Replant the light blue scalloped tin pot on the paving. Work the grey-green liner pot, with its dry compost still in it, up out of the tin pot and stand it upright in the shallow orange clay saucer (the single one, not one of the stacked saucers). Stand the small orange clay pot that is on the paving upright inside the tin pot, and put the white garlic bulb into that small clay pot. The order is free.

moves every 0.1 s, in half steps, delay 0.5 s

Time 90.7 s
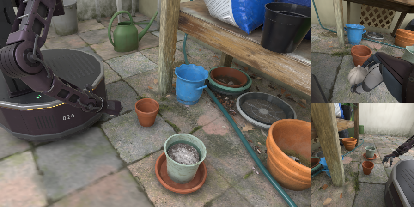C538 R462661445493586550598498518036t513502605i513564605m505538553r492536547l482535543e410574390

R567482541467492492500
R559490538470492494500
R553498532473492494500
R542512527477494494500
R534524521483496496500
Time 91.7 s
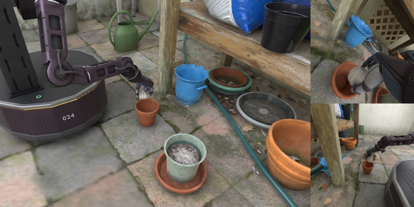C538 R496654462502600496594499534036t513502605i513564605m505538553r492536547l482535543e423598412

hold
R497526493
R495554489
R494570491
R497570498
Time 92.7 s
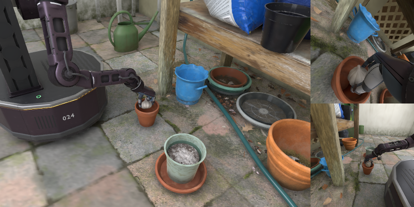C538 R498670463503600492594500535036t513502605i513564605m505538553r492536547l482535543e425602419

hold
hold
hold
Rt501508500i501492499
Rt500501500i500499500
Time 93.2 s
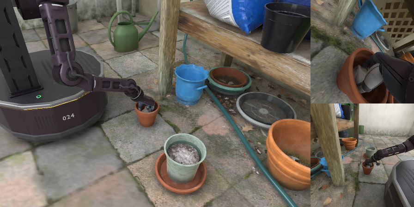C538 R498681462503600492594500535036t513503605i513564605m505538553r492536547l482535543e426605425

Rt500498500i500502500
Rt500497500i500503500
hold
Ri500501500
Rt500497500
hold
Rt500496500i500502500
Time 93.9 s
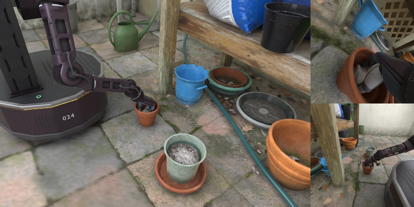C538 R498681463503600492594500535038t513502605i513566605m505538553r492536547l482535543e426605425

hold
Rt500496499
R500496500t500495499i500503500
R500482500
R500462500i500504500
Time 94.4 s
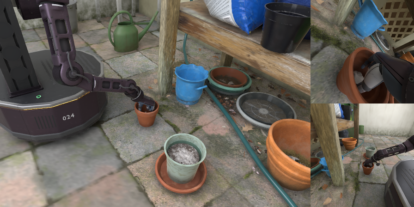C538 R498681463503600492594500535038t513501605i513566605m505538553r492536547l482535543e426605425

R500440500t500496499
R498428499t500501500
R487428498504500498500t500506500i500505500m500499504r500499504l500500502
R473436494508500496500t500508501i500504500m500500505r500499503l500498504
R459460489512502493500t500507500m500500505r500498504l500499503
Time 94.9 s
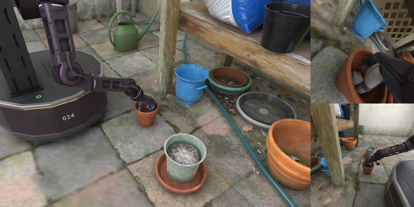C538 R498679463503600492594500535041t512499605i513567606m505538553r492536547l482535543e425605424

R453482487513502492500m500500505r500499504l501498504
R455496488512502493500m500499504r500499504l501499503
R465498491509502494500m500499503r500501503
R480500494505500496500r500500502l500500502
Rm500500501
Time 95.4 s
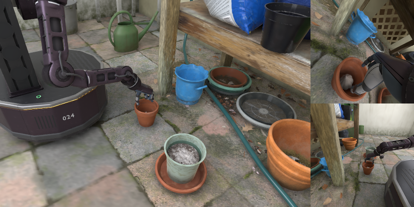C538 R494662462505600496594497535040t512502605i513573606m505538557r492535550l482534546e421600416

hold
hold
hold
hold
hold
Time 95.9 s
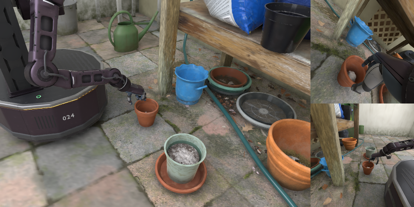C538 R486661460510599503594489533037t512505604i513573606m505537562r492534555l482533550e409598412

R502502501
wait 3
Rt500499500i500501500m500500501
Rt500496501i501505501m500500510r500499504l500500501
Rt500490500i503510500m499508527r499501521l501497511
Rt500487499i504511499m498532539r498522542l499508532
Rt500489498i504510498m499550531r497552541l495535539
Rm499538516r499552524l493553524
Rm500523502r500531506
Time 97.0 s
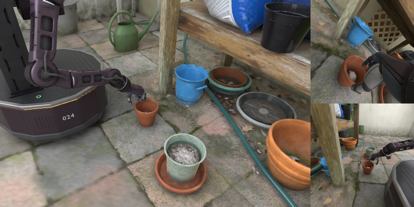C538 R486661460510599503594489534037t512505604i513573606m505537562r492534555l482533550e409598412

Rt500498500m500511500r500513499l499523495
Rr500507499l501508497
hold
Rl500503499
R497510501t500512501i500485501m500488499r500489500l500494503
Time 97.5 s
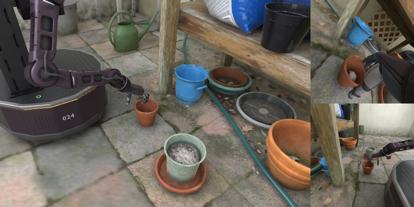C538 R486661460510599503594489534080t512491603i517588604m503579606r489575604l478562592e409598412

R496528499t500516501l500490504
R496542499t500515501i500487501m500489500r500489500l500490504
R498548499t500512500i500489500m500488500r500490500l500491502
R500546500t500506500i500496500m500488500r500489500l500492501
R500540500t500505500i500497500m500493500r500490500
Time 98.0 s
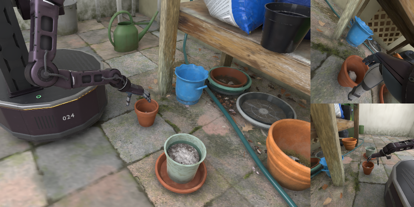C538 R486661460510599503594489534081t512489603i518589604m503590606r490590602l477586587e409598412

R499534502t500504500i500497500m500495500r500496500l500496500
R499526502t501510499i500493499m500499500r500498500
R500516500t500502500i500497500m500498500
Rt501513498i500493499m500495499
R500502500t500497500i500502500m500499500
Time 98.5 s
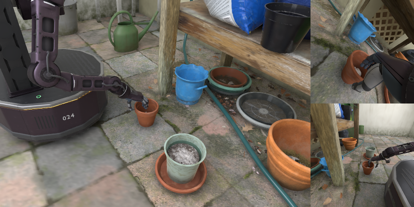C538 R485671460510599503594489534048t513509605i518569606m503570605r490572603l477571592e410600416

Ri500502500
hold
Rt500504500i500495500m500495500r500495500l500495500
Rt500504500i500495500m500495500
Rt500504500i500495500m500495500r500494500l500495500
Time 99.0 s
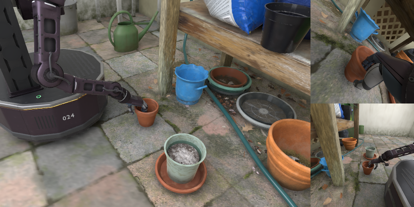C538 R485677460510599503594489534035t513516604i518564605m504565605r490567603l477568592e410602419

Rt500503500i500495500m500495500r500494499l500495500
Rt500503500i500495500m500495500r500494499l500495500
Rt499503500i500495500m500495500r500494500l500495500
Rt499503500i500495500m500495500l500495500
Rt500503500i500495500m500495500r500496500l500495500
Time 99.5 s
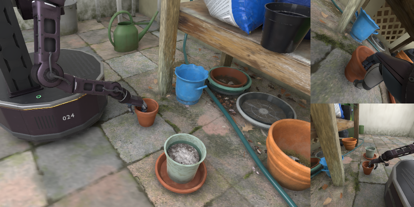C538 R485677460510599503594489534031t513517604i518561605m504561605r490563603l477564592e410602419

Rt500504500i500495500m500495500r500495500l500495500
Rt500504500i500495500m500495500r500495500l500495500
Rt500504500i500495500m500495500r500495500l500495500
Rt500504500i500495500m500495500r500495500l500495500
Rt500499500i500494500m500495500r500495500l501500500
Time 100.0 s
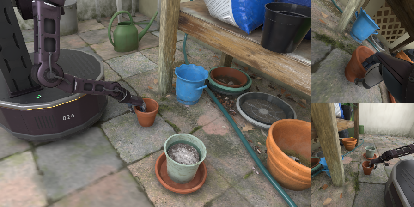C538 R485677460510599503594489534021t512521604i518554605m504554605r490555602l477557592e410602419

Rt500501500r500499500l500499500
Rt502517495i499492496m500497498r500497499l500498499
Rt504533485i499485491m500494495r500495498
Rt506541476i498479487m501491494r501493497l501497499
Rt505538477r501493497
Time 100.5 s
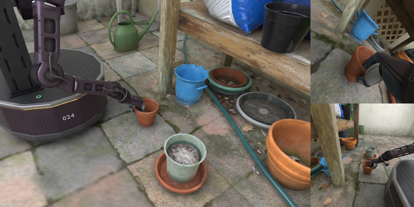C538 R485677460510599503594489534009t513525604i518547606m504547605r490548603l476550592e410602419

Ri501478488m501490495r501492497
Rt503535479r501493497
hold
hold
R501500498
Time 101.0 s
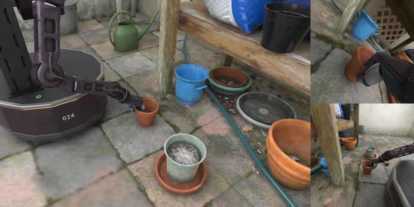C538 R485677460510599503593489534002t513529603i515545605m504544604r489547603l476549592e410602419

R501498498
R503492499
R502488501
R500482500
R500474500t501535479m497489494
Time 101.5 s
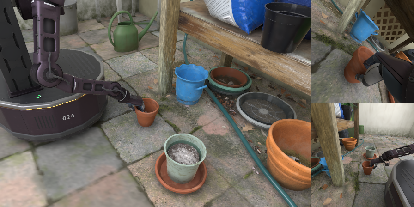C538 R485676460511599503593488534002t515529603i518545605m507543604r490546602l478548591e410602419

R502460501
R504446505i498476487m498490494l501497499e502484472
R510430510501498498500t500533480i498475485
R520414516502494494500
R527406524503492492500
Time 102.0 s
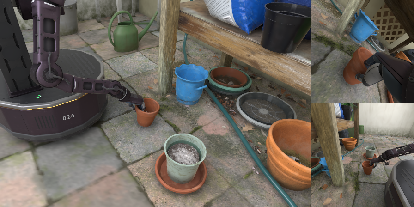C538 R485674460510599504593489534002t515530603i518545605m507544604r490546602l478549592e410601418

R532410527503490492500
R536418532506488492500t499532480i498474485m500491494l500499500
R540426534506488492500
R543428537504488491500t498532481m501492495
R543428537504488491500
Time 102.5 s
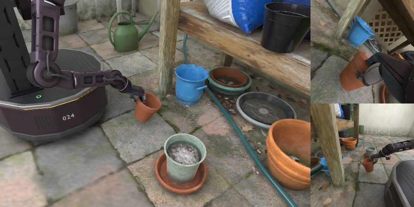C538 R487661461510599504593489535001t516532603i517547606m504543605r490544602l479548591e412598411

R543428537504486491500
R543428537504486491500
R543428537505486489500
R543426537507488490500t497532481m502491495l499498499
R543426537507488490500
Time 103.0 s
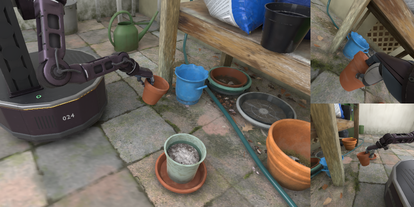C538 R496642469515599508589483543001t516531603i517547606m501543604r490544602l478548591e423594407

R543428537504488491500
R543428537504486491500
R541432533506488492500t495532481
R536436529506490492500
R529444525504490491500
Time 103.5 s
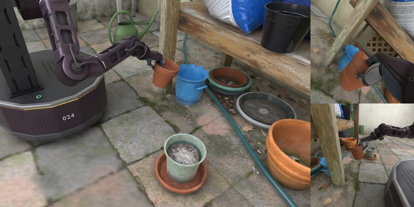C538 R507625479520597514582476552001t516531603i518547606m504543604r490544602l478548591e438591407

R523454520503492492500
R519464515503494495500
R510478510
hold
R497494501502500497500t494532481m497490494
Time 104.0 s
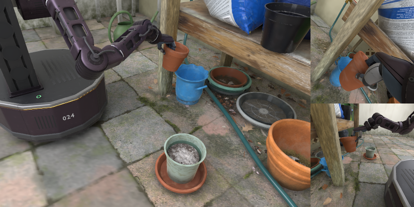C538 R518609487523595520574470560001t516531603i518547606m507543604r490544602l478548591e453585410

R497494501503500495500
hold
R500492500501500496500
hold
R498498499
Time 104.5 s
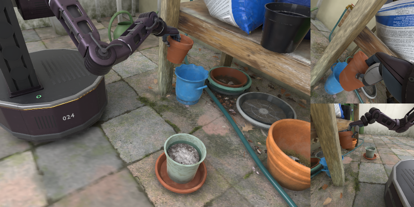C538 R522603491524595522571467563001t516531603i518546606m507543604r490544602l478548591e459583412

R497510501e501510496
R497526501e502528497
R498542499e501544498
R498550499e497550501
R500548500r500495497l500498500e497548501
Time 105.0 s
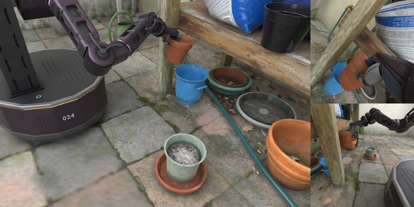C538 R522603491526594523570466562001t516531603i518546605m507543604r490544602l478548591e458583412

R499544502e497546501
R497536501e500544500
R497536501e501544498
R498528499e504542498
R500516500e503530499
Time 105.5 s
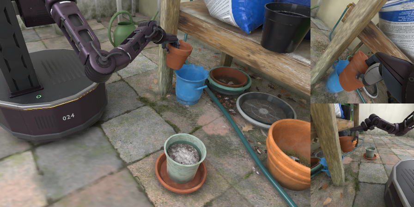C538 R522612491526594522570466562001t516531603i518546605m507543604r490544602l478548591e458591411

R500498500
hold
hold
Rm497489493r501494497l501497499
hold
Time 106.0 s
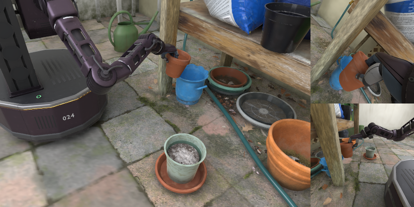C538 R522623491525594522570466562001t516531603i518546605m507543604r489544601l478548591e458602411

R502494504
R521496519m498490494l500499499
R540496534
R553496543
R555496547m499492495l499500500
R557498548
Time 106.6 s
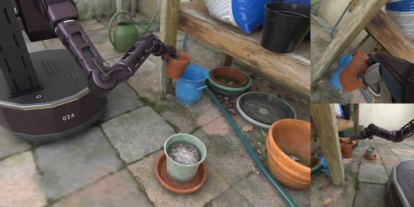C538 R522624491526594522570466562001t515531603i518546605m506543604r490544601l479548591e458604411

R555502547m500493496
R551516542500500500500t495532482m502495498
R546530536499500502500
R535546526496500502500m502494497l500498500
R526556518495500504500m501493495
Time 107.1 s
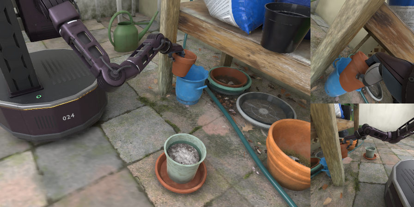C538 R532625499525594522570466563001t515531603i518546605m503543604r489544601l479548591e465606422

R518564512494500505500
R515564510494500505500
R512566511494500505500
R510566510494500505500m501493496l499497499
R509564508494500505500
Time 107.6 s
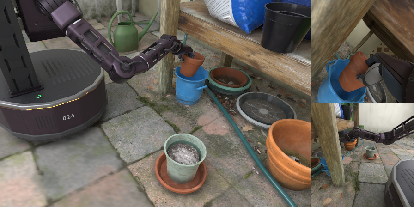C538 R544632509523595521571469563002t514531603i518546605m503543605r489545602l478550591e472606437

R508560506495500504500
R505552503496500502500
R503542502
R503528502
R502518501499502497500
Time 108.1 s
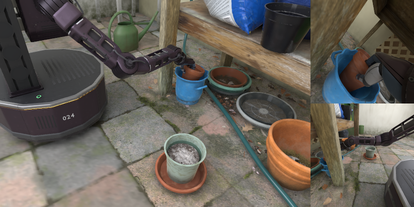C538 R548651512515598515573479565002t514530603i518546605m503543604r489545602l478549591e474607447

R500508500
Rt496534481l498498500
hold
hold
R500494500501500498500
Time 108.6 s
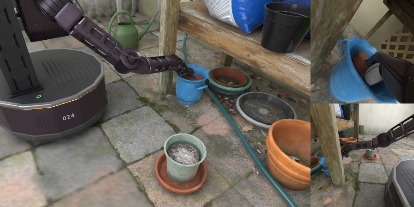C538 R550664512512599511573483566002t514530603i518546605m503543604r489544602l478548591e475607456

hold
hold
hold
Rt496534480i497474484l499497500
R500498500501500498500t497520491i499485493m500496498r501497499l500498500
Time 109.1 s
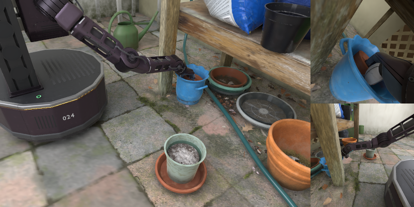C538 R550665513512599510574485565002t514530604i518546605m503543604r489544601l477547591e475607457

Rt499502500i500499500m500499500r500499500l500500499
Rt500498500i500502500m500502500r500502500l500502500
Rt499497500i500504500m500504500r500504500l499504500
Rt499493499i500510499m500513500r500509500l499508500
Rt498492499i500510499r500509500l500507500
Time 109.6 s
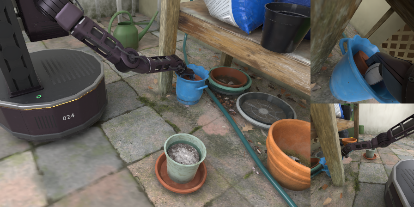C538 R550665513511599510574485565002t514530603i518546605m503543604r489544601l477547592e475607457

Rt498492500i500506500r500508500l500507500
Rt498494500r500505500
Rt498496500
Rt499498500
hold
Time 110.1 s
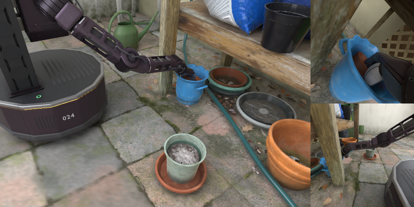C538 R550665513511599510574485565011t514526604i518551606m503548605r490548602l477552592e475607457

hold
R497490498t499501501
R498476496
R499454497t499503501
R498434499t500504500
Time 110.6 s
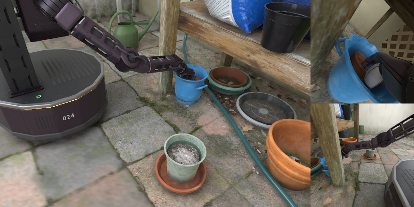C538 R550665513511599510574485565027t512517604i518557605m503556605r490557602l477558592e475607457

R495426497502498497500t500504499
R491424496505498496500t500505499
R487430491507500493500
R482436488508500491500t501502500
R480450486507500493500
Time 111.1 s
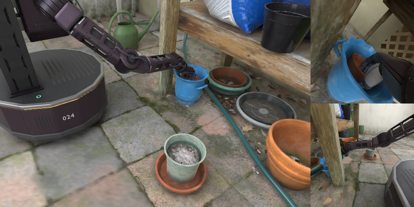C538 R550660512511599510574485565027t512517605i518557605m503556605r490557602l477558592e475607454

R481460489507500493500
R487476494
hold
hold
hold
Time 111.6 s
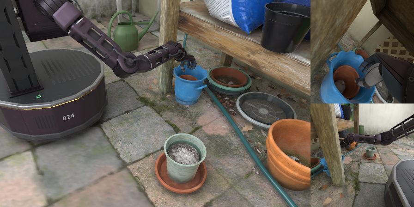C538 R547643511516598515573478565022t512522605i518557605m503556605r490557602l477558592e474606444

R483492486506500492500t500488500i500511500m501512501r500512500l500512500
R467484470513500485500t500481500i500519500m501518501r500519500l499518500
R452478457520500477500m500517500r500517500l500516499
R444474454525500474500
R439472451526500472500
